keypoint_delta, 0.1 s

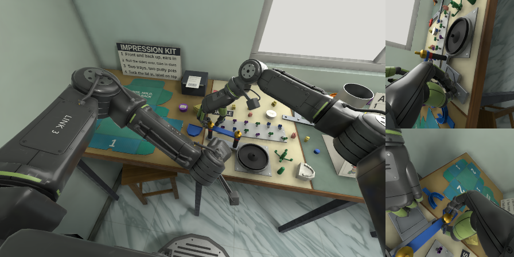R 68 464 408, 1 100 0, -100 1 -3, 24, tips 15 27 124, 24 67 125, 6 66 125, -10 40 60, -21 39 55. L 68 533 300, -27 90 34, -76 2 -65, 0, tips 10 -40 123, 22 -43 120, 7 -52 124, -10 -41 61, -22 -40 55. Base. Camera 560, 0 77 64, 100 0 0

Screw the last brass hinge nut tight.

R500500500492501510504500491t500501500i500499500m500500500r500500500l500500500 L496511499499500499499500499t501497499i504489505m500501500r500500500l501500500 B500500500
